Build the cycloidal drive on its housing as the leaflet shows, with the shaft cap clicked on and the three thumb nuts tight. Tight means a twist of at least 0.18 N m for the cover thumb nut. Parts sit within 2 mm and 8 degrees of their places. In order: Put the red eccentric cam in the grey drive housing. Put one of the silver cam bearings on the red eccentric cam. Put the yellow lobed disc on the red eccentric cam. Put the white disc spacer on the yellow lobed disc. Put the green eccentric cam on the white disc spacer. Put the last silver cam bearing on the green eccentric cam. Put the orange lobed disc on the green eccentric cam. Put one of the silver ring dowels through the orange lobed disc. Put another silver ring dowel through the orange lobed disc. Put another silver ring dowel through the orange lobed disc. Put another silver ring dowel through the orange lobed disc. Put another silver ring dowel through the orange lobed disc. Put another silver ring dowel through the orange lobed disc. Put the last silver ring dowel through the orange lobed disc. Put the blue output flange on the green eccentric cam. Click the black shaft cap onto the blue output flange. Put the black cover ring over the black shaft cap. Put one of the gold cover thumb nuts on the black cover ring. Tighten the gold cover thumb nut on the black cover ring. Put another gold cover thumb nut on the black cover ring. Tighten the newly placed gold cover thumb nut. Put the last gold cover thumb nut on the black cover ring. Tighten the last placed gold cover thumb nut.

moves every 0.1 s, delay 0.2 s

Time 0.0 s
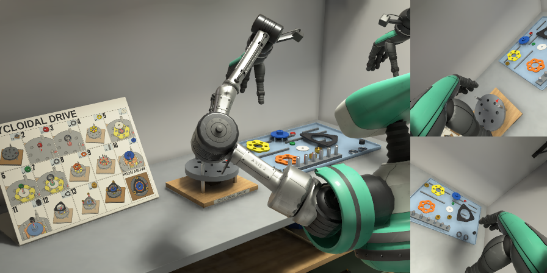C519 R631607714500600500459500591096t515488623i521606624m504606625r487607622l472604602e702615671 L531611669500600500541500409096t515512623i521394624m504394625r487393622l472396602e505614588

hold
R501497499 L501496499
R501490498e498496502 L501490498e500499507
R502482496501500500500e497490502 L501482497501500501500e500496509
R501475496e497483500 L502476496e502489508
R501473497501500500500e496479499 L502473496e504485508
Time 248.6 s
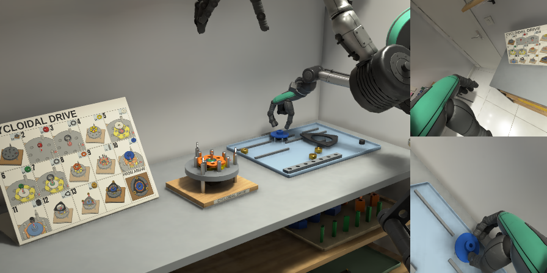C519 R568673781500600500421500561032t515523624i524571625m506571625r490540566l479539559e650622712 L513545552500600500600500502096t515512623i521394624m504394625r487393622l472396602e576562516

R499504499
R500504499
R500503500
R500503500
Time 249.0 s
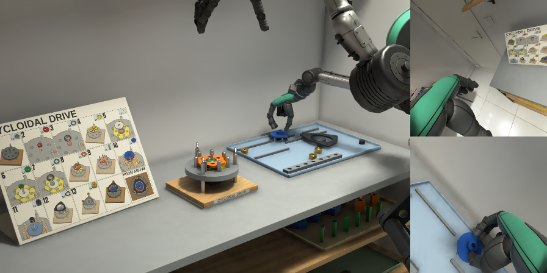C519 R568675781500600500421500561032t515523624i524571625m506571625r490540566l479539559e650622711 L513545552500600500600500502096t515512623i521394624m504394625r487393622l472396602e576562516

R500504500
R501504500
R501503500
R500503500
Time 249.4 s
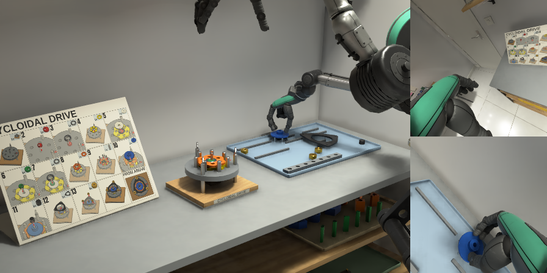C519 R568677781500600500421500561032t515523624i524571625m506571625r490540566l479539559e649623711 L513545552500600500600500502096t515512623i521394624m504394625r487393622l472396602e576562516

hold
R500502500
hold
hold
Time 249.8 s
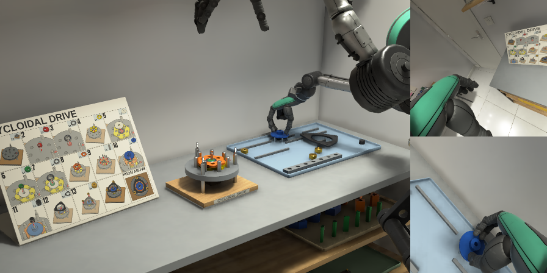C519 R568678781500600500421500561032t515523624i524571625m506571625r490540566l479539559e649623711 L513545552500600500600500502096t515512623i521394624m504394625r487393622l472396602e576562516

hold
Rt500504500i500496500m500495500
hold
Rt500504500
Rt500503500i500496500m500495500
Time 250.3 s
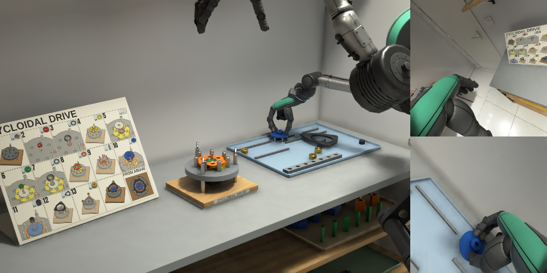C519 R568678781500600500421500561027t515526624i524568625m506568625r490540566l479539559e649623711 L513545552500600500600500502096t515512623i521394624m504394625r487393622l472396602e576562516

Rt500503500i500496500m500495500
Rt500503500i500496500
Rt500503500i500496500m501500500
Rt500499500i500496500m500501500
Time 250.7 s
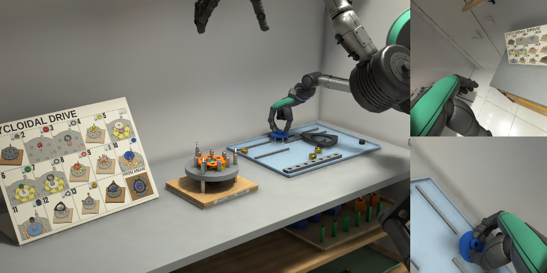C519 R568678781500600500421500561020t515529624i524563625m506563626r490540566l479539559e649623711 L513545552500600500600500502096t515512623i521394624m504394625r487393622l472396602e576562516

Rt500502500i500499500m500498500
Rt500507498i499498499m499495498r500500498l500500499
Ri499499499r500500497l500500497
Rt501506499m500497499
Ri500498499r500500497
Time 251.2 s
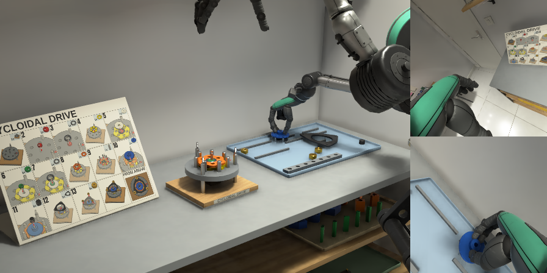C519 R568678781500600500421500561018t515529624i524563625m506562625r490540565l479539559e649623711 L513545552500600500600500502096t515512623i521394624m504394625r487393622l472396602e576562516

Rt501507498i500497499m500497499r500500497l501501498
Rl501501498
Rt500508498i499496499m500495498r500500497l501501498
Rl500500498
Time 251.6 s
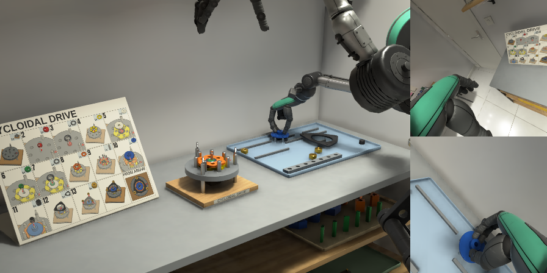C519 R568678781500600500421500561018t516530624i524563625m506563625r490540561l479540556e649623711 L513545552500600500600500502096t515512623i521394624m504394625r487393622l472396602e576562516

Rr500501497l500500498
Rt500509498l500500498
Ri500496499l500501498
Rr499501498
R499495498i500495499m500495498
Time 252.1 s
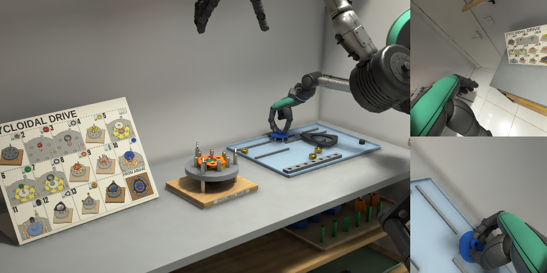C519 R568678781500600500421500561017t515530624i523563625m506562625r491541558l479540552e649623711 L513545552500600500600500502096t515512623i521394624m504394625r487393622l472396602e576562516

R498489496r499501499l500501499
R494484489t501510497r500502499
R488483479
R482483469500501500500m499494498e504502498
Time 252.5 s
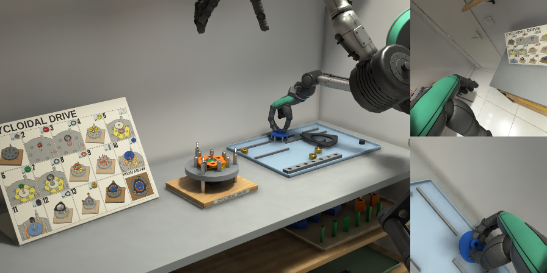C519 R567675780500600500421500561017t515530624i524562625m507562625r490542556l478542551e650623711 L513545553500600500600500502096t515512623i521394624m504394625r487393622l472396602e576562516

R477484461t501511497
R474485456499501500500
R473486454499502500500i499495498
R473486453499502500500
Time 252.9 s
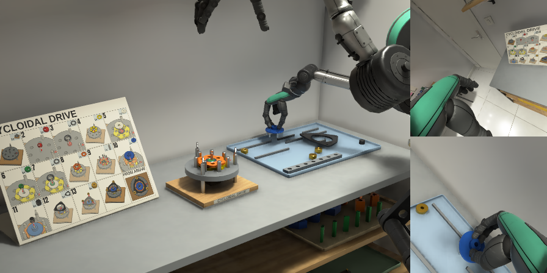C519 R559668766500600501422500562017t515530624i524562625m506562625r490543556l478542551e651625709 L513545552500600500600500502096t515512623i521394624m504394625r487393622l472396602e576562516

R472486453499502500500
R472486453
R473487454500502500500
R473487454500502500500
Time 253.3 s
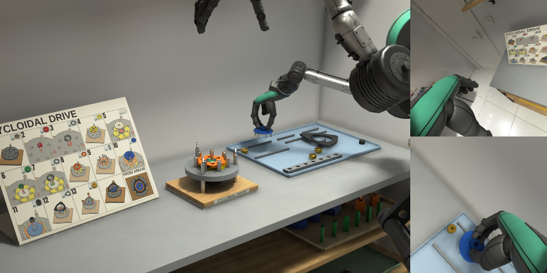C519 R547662746500600500424500565017t515530624i524562625m506562625r490543556l478542551e645627707 L513545552500600500600500502096t515512623i521394624m504394625r487393622l472396602e576562516

R473487454
R473487454499501500500
R473486454499502500500
R473486454
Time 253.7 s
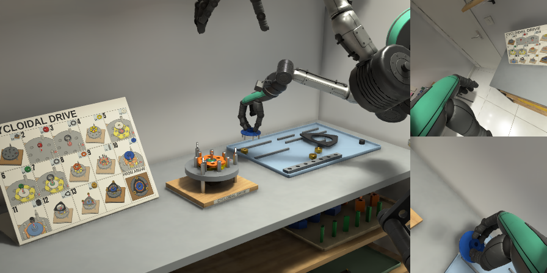C519 R535657726500600500425500566017t515530624i524562625m506562625r490543556l478542551e634629705 L513545552500600500600500502096t515512623i521394624m504394625r487393622l472396602e576562516

R473487454500502500500
R473487454
R472487454499502500500
R472488454
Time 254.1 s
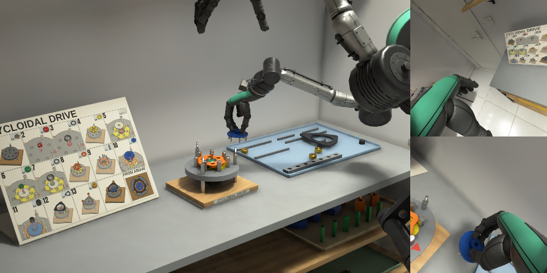C519 R523651706500600500427500569017t515530624i524562625m506562625r490543556l478542551e619631699 L513545552500600500600500502096t515512623i521394624m504394625r487393622l472396602e576562516

R473490454500502500500
R476496458
R479505464500501501500
R485512475
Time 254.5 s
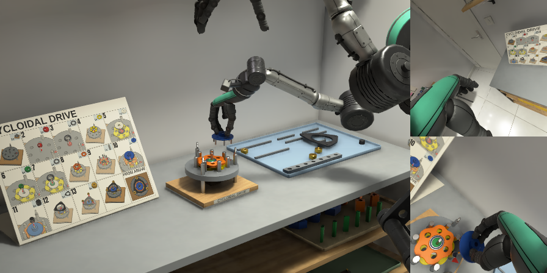C519 R511646687500600500429500571017t515530624i524562625m506562625r490543556l478542551e604630688 L513545552500600500600500502096t515512623i521394624m504394625r487393622l472396602e576562516

R493516487
R498514496
R500508500
R500501500500501500500
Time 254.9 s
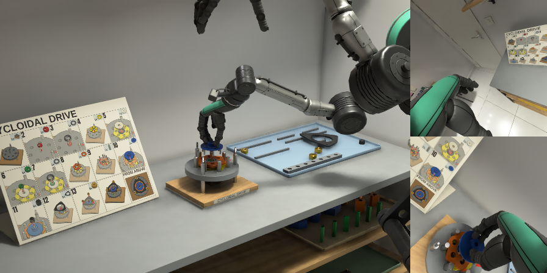C519 R506652678500600500429500571017t515530624i524562625m506562625r490543556l478542551e601631684 L513545552500600500600500502096t515512623i521394624m504394625r487393622l472396602e576562516

R500499500
hold
hold
hold
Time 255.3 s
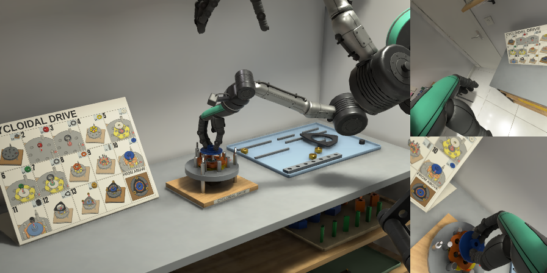C519 R505653678500600500430500572017t515530624i524562625m506562625r490543556l478542551e601631683 L513545552500600500600500502096t515512623i521394624m504394625r487393622l472396602e576562516

hold
R501501499501500500500
R502502499503500500500
R501502499
R500501501
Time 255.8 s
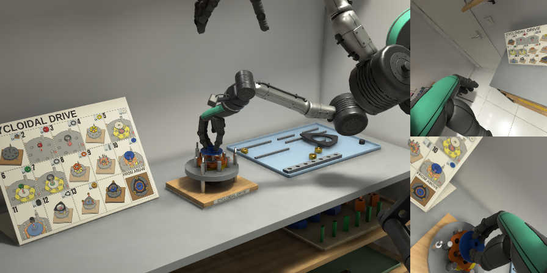C519 R506653678500600502430499572017t515530624i524562625m506562625r490543556l478542551e601631683 L513545552500600500600500502096t515512623i521394624m504394625r487393622l472396602e576562516

R500501501
R500501500
hold
R501501500
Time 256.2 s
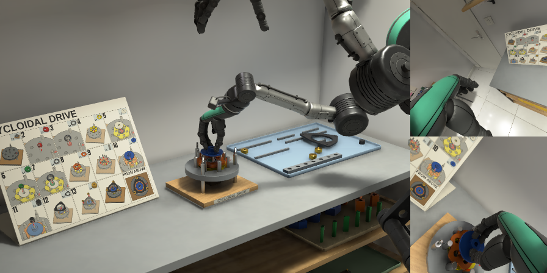C519 R506654678500600503430498572017t515530624i524562625m506562625r490543556l478542551e602631683 L513545552500600500600500502096t515512623i521394624m504394625r487393622l472396602e576562516

R501501501
R501501502
R500501502i498494498m501495498
hold
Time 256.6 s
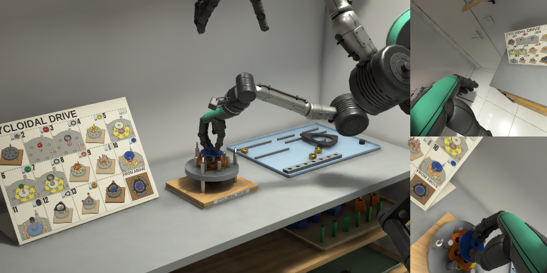C519 R506654678500600503430498571017t515530624i524562625m506562625r490543556l478542551e602631683 L513545552500600500600500502096t515512623i521394624m504394625r487393622l472396602e576562516

R499500501
R499501501
R500502501
R500502500
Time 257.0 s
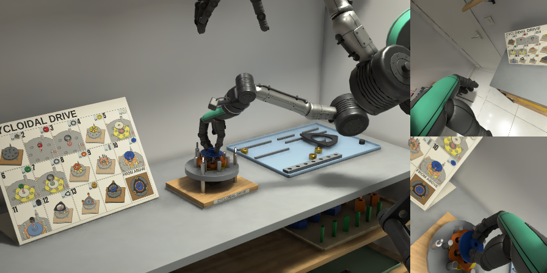C519 R506655678500600503430498571017t516530624i523562625m507561625r490543556l478542551e602631683 L513545552500600500600500502096t515512623i521394624m504394625r487393622l472396602e576562516

R500503500
R500505500e501499503
R500506501
R500505501
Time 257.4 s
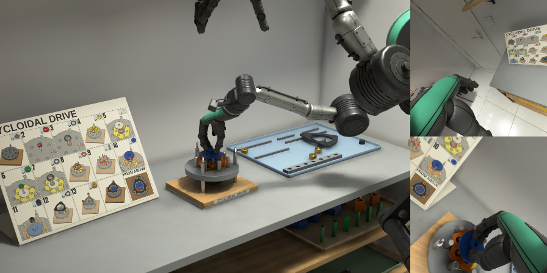C519 R506656678500600503430498571017t516530624i523562625m507561625r490543556l478542551e602631684 L513545552500600500600500502096t515512623i521394624m504394625r487393622l472396602e576562516

R501506501i499495499m500496499
R500506500
R500505500
hold
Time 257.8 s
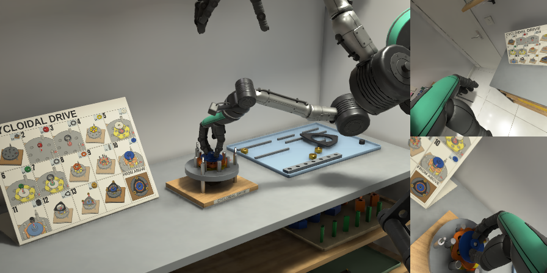C519 R506659678500600503430498571017t516530624i523562625m507562625r490543556l478542551e603632684 L513545552500600500600500502096t515512623i521394624m504394625r487393622l472396602e576562516

R501502501
R500502501
R500502501
R500500500
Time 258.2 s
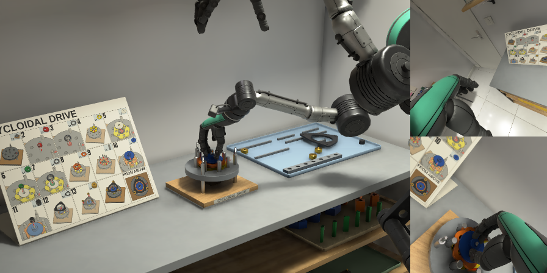C519 R506659678500600503430498571017t516530624i523562625m507561625r490543556l478542551e603632684 L513545552500600500600500502096t515512623i521394624m504394625r487393622l472396602e576562516

hold
hold
hold
hold
